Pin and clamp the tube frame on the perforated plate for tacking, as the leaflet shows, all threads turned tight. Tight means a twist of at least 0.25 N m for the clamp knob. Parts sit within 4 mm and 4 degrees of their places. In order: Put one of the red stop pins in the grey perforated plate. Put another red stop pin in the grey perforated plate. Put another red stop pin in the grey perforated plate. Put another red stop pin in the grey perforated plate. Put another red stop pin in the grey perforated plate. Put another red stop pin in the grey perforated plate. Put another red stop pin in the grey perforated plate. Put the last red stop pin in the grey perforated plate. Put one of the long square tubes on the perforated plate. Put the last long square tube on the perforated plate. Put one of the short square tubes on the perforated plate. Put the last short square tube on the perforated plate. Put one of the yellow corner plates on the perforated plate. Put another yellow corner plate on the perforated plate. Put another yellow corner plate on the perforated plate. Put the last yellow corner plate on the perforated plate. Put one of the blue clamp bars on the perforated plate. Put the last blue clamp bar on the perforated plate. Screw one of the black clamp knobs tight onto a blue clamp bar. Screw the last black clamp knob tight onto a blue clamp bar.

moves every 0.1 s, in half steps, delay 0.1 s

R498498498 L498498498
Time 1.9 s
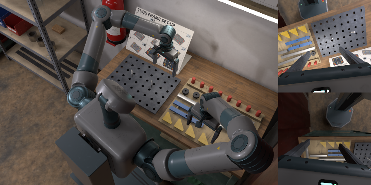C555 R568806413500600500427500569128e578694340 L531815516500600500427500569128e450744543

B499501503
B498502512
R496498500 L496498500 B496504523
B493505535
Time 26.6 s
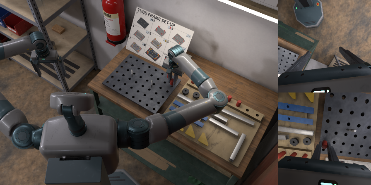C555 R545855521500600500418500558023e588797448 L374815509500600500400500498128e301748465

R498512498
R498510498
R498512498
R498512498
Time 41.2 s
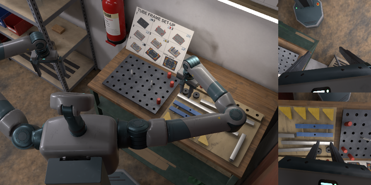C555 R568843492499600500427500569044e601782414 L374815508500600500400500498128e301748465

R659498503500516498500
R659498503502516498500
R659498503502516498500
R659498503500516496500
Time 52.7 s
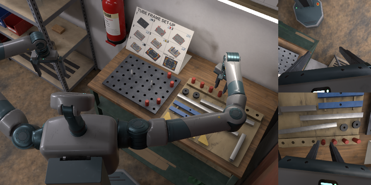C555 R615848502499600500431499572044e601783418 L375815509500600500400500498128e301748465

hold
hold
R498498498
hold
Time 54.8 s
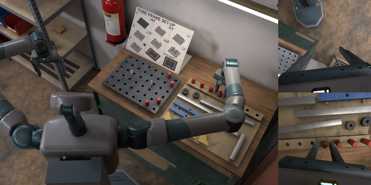C555 R616860502500600500431500573044e601785418 L375815509500600500400500498128e301748465

R498498498500500500460
R498496498500500500467
hold
R498494498
R498480498
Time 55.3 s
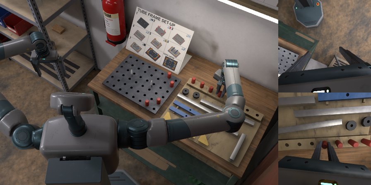C555 R616860502500600500431500573023e601785418 L375815509500600500400500498128e301748465

R498458498
R496426500
R490402499
R466390502500498500500
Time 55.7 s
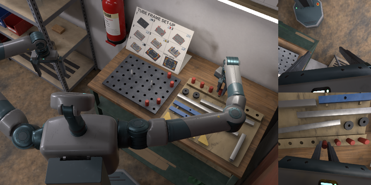C555 R615851502500600500431500573023e601784417 L375815509500600500400500498128e301748465

R435396505
R394420511500496500500
R362444515500494500500
R341470519
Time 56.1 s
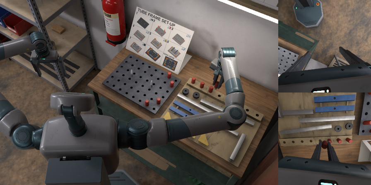C555 R601836504501600501430500571023e600782419 L375815508500600500400500498128e301748465

R333486518500494502500
R331496518498494502500e483514563
R331498518500494502500
R329498520500494502500
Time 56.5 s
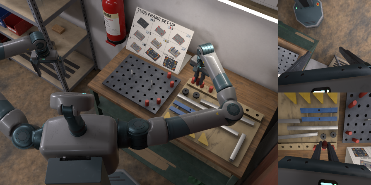C555 R573835508501600500428501569023e598784428 L375815509500600500400500498128e301748465

R327498520500494502500
R327498518500492502500
R329496518
R331496518500494502500e440518612
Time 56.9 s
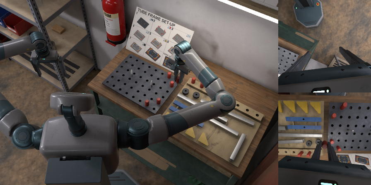C555 R545835511501600500425500566023e592788444 L374815509500600500400500498128e301748465

R331496520500494502500e436500612
R331498518500492502500e428486613
R333496518500492502500e420476612
R333496518e412478611
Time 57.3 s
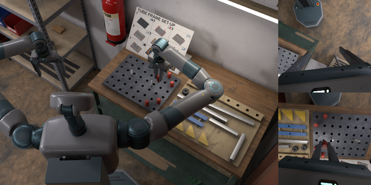C555 R516835515500600500423500563023e580787463 L374815509500600500400500498128e301748465

R333496518500494502500e398468612
R333496518500494500500e388472609
R333496518500494500500e378480604
R333502516502494500500e373496595
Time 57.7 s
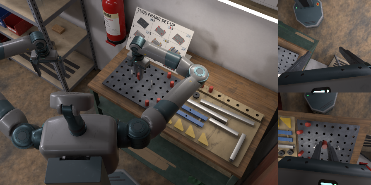C555 R488835519501600499421501561023e562782481 L374815509500600500400500498128e301747465

R337510519502494502500e370506585
R349528516e374520571
R370552514502496502500e390528555
R407576508502496502500e420546534
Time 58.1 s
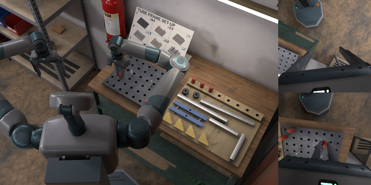C555 R462839522501600500419501558023e541784494 L374815509500600500400500498128e301748465

R445586504e454554515
R478572502e479546504
R496550500
R502526498
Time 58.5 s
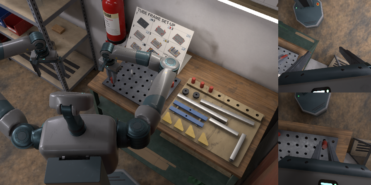C555 R454852523500600500418500557023e535791496 L374815509500600500400500498128e301748465

hold
hold
hold
hold
hold
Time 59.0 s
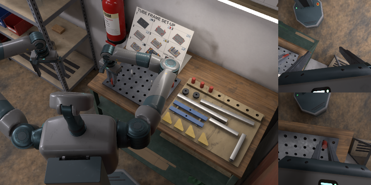C555 R454853523500600500418500557023e535792496 L374815509500600500400500498128e301748465

R504498498
hold
R504498496
hold
hold
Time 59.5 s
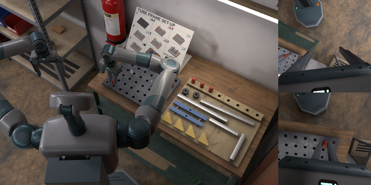C555 R455853523500600500418500557023e536793496 L374815509500600500400500498128e301748465

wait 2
R502498498
R502502498
R502506498
R500510498
R500510498
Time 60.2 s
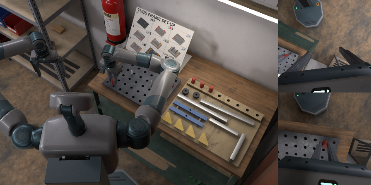C555 R455854523500600500418500557023e536793496 L374815509500600500400500498128e301748465

R500512498
R500512498
R502512498
R502512498
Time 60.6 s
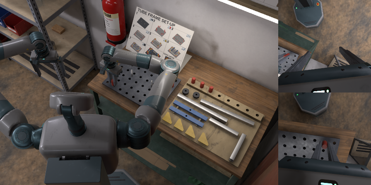C555 R455857523500600500418500557023e536795496 L374815509500600500400500498128e301748465

R502512498
R500512498
R500510498
hold
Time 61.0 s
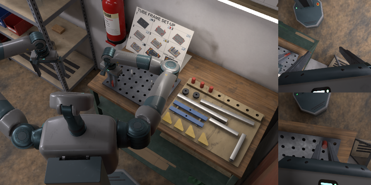C555 R455859523500600500418500557023e536796495 L374815509500600500400500498128e301748465

hold
hold
R502498496500500500512
hold
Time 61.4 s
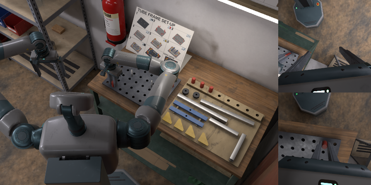C555 R455860523500600500418500557025e536796495 L374815509500600500400500498128e301748465

hold
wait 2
R500490498
R500474498
R502448498
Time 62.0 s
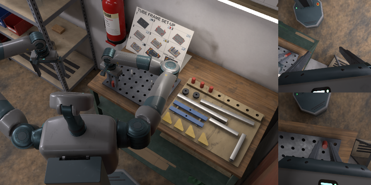C555 R455859523500600500418500557035e536796495 L374815509500600500400500498128e301748465

R508426499500500500509
R532420497
R567428493
R606448489
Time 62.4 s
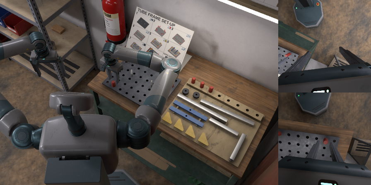C555 R459847523500600500418500557044e539789495 L374815509500600500400500498128e301748465

R638468487500502500500
R655482484
R662492485
R663496483498502500500
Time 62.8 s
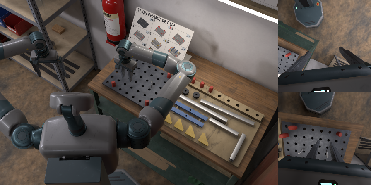C555 R484843521499600501419499558044e560787483 L374815508500600500400500498128e301748465

R662498485498504498500
R662498485
R662500485500504498500e591490399
R663498483e583490396
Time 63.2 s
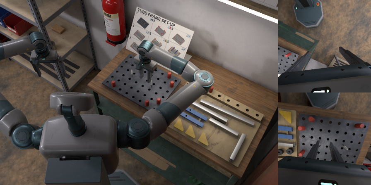C555 R511843518500600500420500560044e578786466 L374815509500600500400500498128e301748465

R663498483e573488399
R661498483500502498500e562488404
R660498485500504498500
R660498487
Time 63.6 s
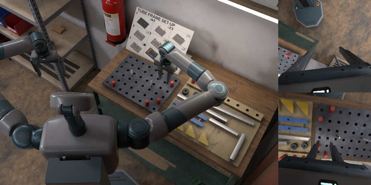C555 R539843516500600500421500561044e590784448 L374815508500600500400500498128e301748465

R662498485500504500500
R662498485
R662496485500504498500
R660498485
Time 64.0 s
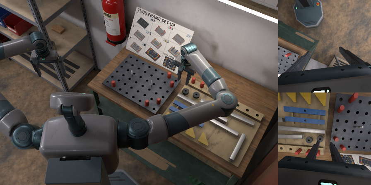C555 R567843514499600500422499562044e596783434 L375815508500600500400500498128e301748465

R661500483
R653504484500502498500
R642512485
R612524488500502498500
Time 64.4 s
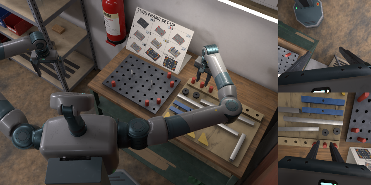C555 R593844511499600500423499563044e599782426 L375815508500600500400500498128e301748465

R575534492
R541530496
R516518498
hold
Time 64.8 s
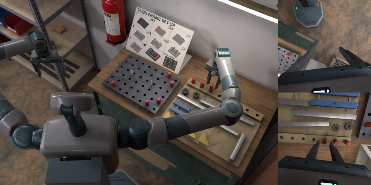C555 R604849511499600500423500564044e599783425 L375815509500600500400500498128e301748465

hold
hold
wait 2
R494496499
hold
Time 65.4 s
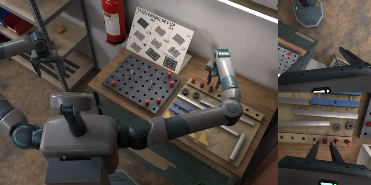C555 R604849511500600500423500564044e599783425 L375815509500600500400500498128e301748465

R494496499
hold
hold
hold
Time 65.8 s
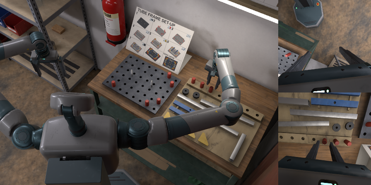C555 R603849511500600500423500564044e599783425 L375815509500600500400500498128e301748465

R496514498
R496532496
R498548496
R498554496e500504504
R498542498
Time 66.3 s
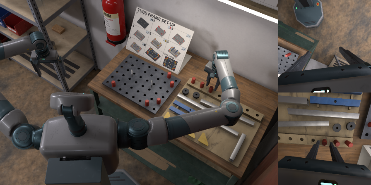C555 R603855511500600500423500564044e599784425 L374815509500600500400500498128e301748465

R498524498
R498508498
R498502498500500500460
R498500498500500500460
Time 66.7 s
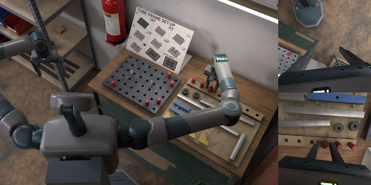C555 R603860511500600500423500564044e599784426 L375815509500600500400500498128e301748465

R498498498500500500460
R498498498502500500490
R498494498502500500490
R498482498500500500490
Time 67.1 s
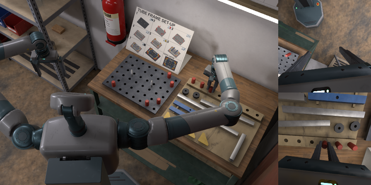C555 R603860511500600500423500564023e599784425 L374815509500600500400500498128e301748465

R498462498
R496430500
R490406499
R472392503
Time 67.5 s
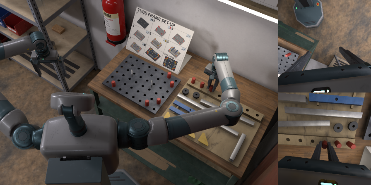C555 R603853511500600500423500564023e599783425 L375815509500600500400500498128e301748465

R445396508
R406416516500498500500
R373440523
R350466526
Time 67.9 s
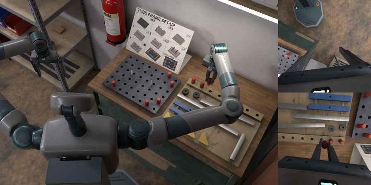C555 R593837513500600500423500563023e598780429 L375815508500600500400500498128e301748465

R342482527500498500500
R340492529
R340496529500496502500e465504583
R338498529e458500590
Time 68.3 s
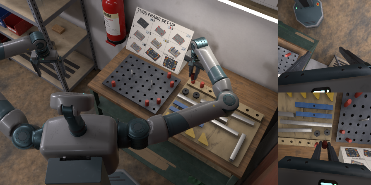C555 R567835518501600500422500563023e594781440 L374815509500600500400500498128e301748465

R338498527
R338496527500498500500
R338496527
R340496529500496500500
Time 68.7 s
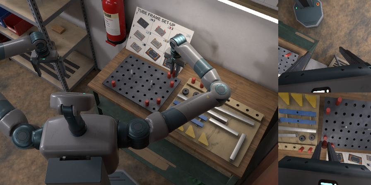C555 R540835523501600500421501561023e585782456 L374815509500600500400500498128e301748465

R340496529
R340496527502496502500
R340496527e407502597
R340496527e399496596
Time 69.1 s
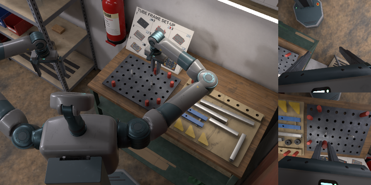C555 R513835528501600500420501560023e571783473 L374815509500600500400500498128e301748465

R340498529500498502500
R340498529
R340496529500496500500
R342500527
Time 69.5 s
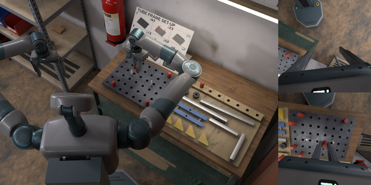C555 R486835534500600499419501559023e552782488 L374815509500600500400500498128e301749465

R344512526
R359534523502498502500
R379556519
R418576513
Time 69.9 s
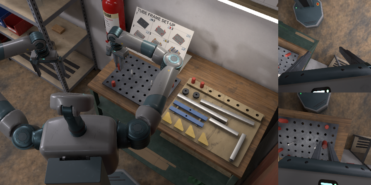C555 R460838539501600499418501558023e531784498 L374815509500600500400500498128e301749465

R453584507
R484570502502498500500
R498548500
R502524498
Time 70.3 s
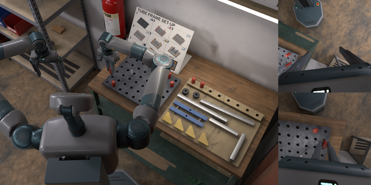C555 R451851540500600500418501557023e526791500 L374815509500600500400500498128e301749465

hold
hold
hold
hold
